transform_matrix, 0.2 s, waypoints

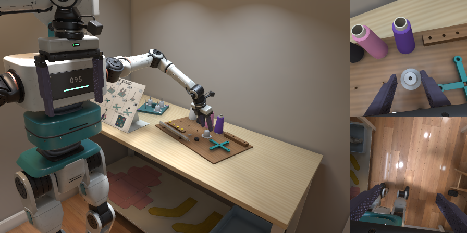R 410 -162 458, 0 0 -100, 0 -100 0, 128. L 318 710 69, 10 41 -91, 97 -26 -1, 54. Base. Camera 984 -501 701, -55 74 -39, 78 62 6
right matrix: 1.000 -0.002 0.001 0.410 -0.002 -1.000 0.001 -0.162 0.001 -0.001 -1.000 0.458; gripper: 0.128
left matrix: 0.238 0.966 0.104 0.318 0.874 -0.260 0.412 0.710 0.424 -0.007 -0.905 0.069; gripper: 0.054
base: 0.000 0.000 0.000

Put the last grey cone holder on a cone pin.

left matrix: 0.245 0.964 0.107 0.320 0.874 -0.267 0.407 0.710 0.420 -0.006 -0.907 0.068
base: -0.001 0.000 0.000
